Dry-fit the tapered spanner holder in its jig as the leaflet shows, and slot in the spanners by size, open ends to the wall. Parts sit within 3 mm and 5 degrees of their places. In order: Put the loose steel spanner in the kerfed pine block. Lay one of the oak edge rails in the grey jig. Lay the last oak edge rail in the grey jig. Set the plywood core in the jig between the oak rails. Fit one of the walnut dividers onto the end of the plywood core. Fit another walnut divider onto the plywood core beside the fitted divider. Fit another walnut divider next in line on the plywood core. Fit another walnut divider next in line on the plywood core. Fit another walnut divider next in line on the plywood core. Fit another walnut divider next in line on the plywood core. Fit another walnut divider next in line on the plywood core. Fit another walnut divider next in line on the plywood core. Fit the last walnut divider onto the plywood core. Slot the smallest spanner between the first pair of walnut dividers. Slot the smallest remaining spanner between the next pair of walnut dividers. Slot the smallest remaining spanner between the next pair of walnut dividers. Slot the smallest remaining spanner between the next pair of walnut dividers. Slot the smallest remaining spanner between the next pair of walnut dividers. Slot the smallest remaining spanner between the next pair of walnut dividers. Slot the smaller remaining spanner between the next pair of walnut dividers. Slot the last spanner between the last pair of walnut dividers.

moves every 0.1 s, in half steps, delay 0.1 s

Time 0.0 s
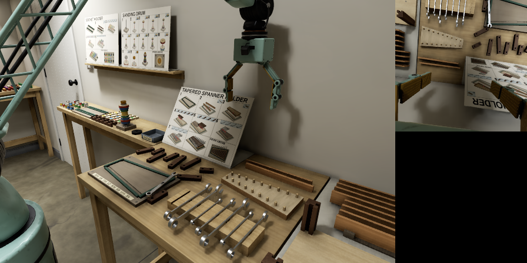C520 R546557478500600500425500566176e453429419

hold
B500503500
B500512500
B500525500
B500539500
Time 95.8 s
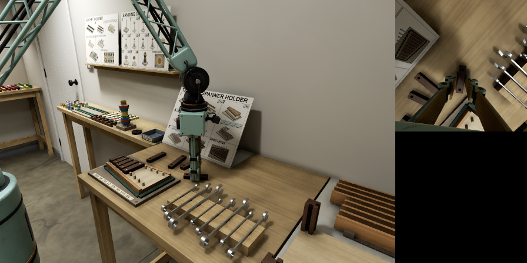C520 R493612449501600500486500401034e425433431

hold
R500476500
R500454500500504500500
R498448499500518500500
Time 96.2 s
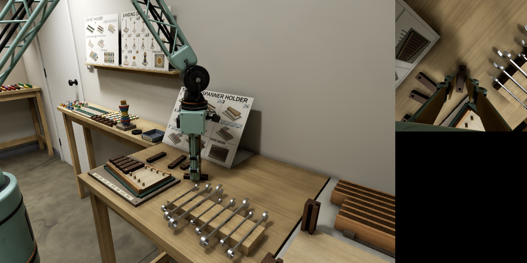C520 R493609449501600500486500401034e424432431

R500464500500536500540
R502482501500550500540
R502490501499556502540
R502498501499556502540
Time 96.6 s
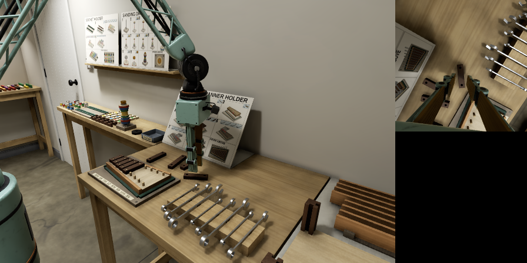C520 R493603449501600500460501408045e419428430

R500498500500556500540
R498500499500556500540
R500500500500556500500
R502500499500554500500
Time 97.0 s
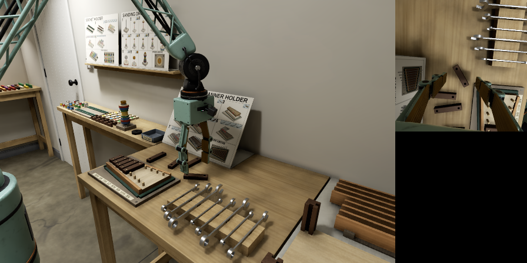C520 R493602449501600500426500432103e419428430

R500500500500554500500
R500500500502556501500
R500500500502556501500
R500500500500556500500
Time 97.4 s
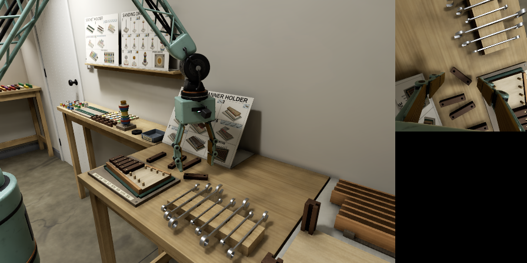C520 R493602449500600500406500467106e419428430

R499502502500554500500
R500502500500550500500
R501504498500542500500
R500510500500526500500
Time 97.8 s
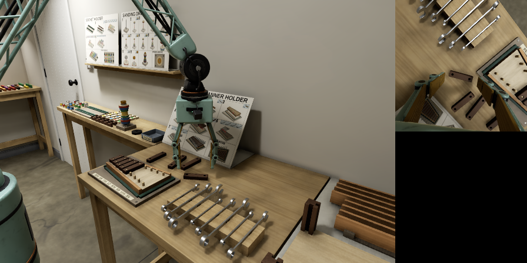C520 R493603449500600500400500505106e419428430

R499518502500512500500
R500514500
hold
hold
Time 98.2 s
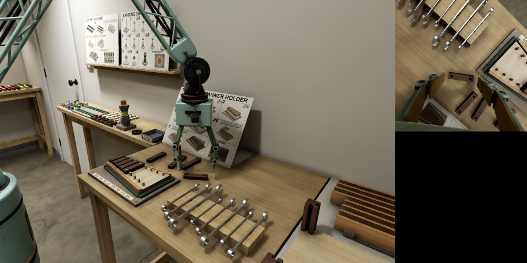C520 R493605449500600500401500513107e420429430

hold
R499516502
R499530502499500502500
R501538502
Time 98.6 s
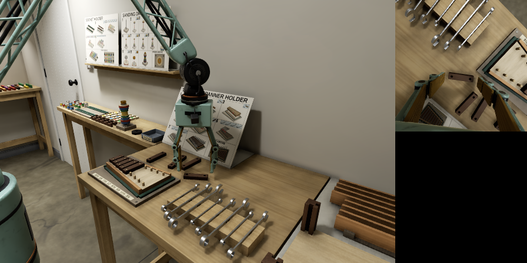C520 R493607449500600500401500513106e421430430

R502532501
R500520500
hold
hold
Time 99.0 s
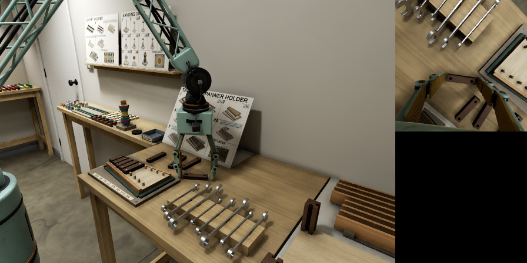C520 R494613449499600500401499513107e426434432

R500498500501500498460
R500500500500500500460
R500500500500500500460
R500500500500500500460
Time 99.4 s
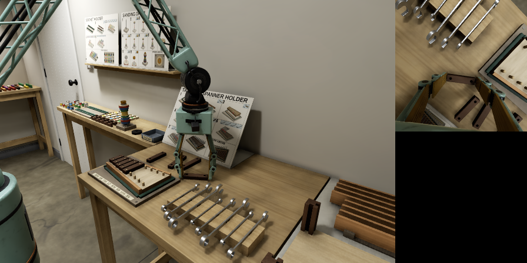C520 R493613449500600500401500513090e425433432

R500502500500500500490
R500502500500500500490
R500502500500500500490
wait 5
R498476499
R492450500
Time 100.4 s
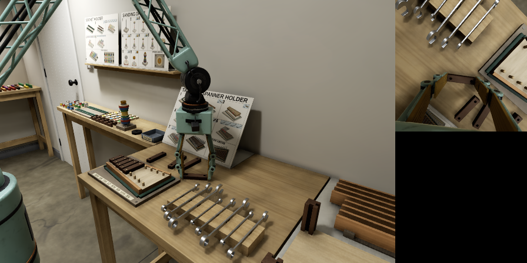C520 R493612449500600500401500513089e425433432

R476428497500496500500
R463432498500488500500
R453450497499478502500
R452472499499468502500
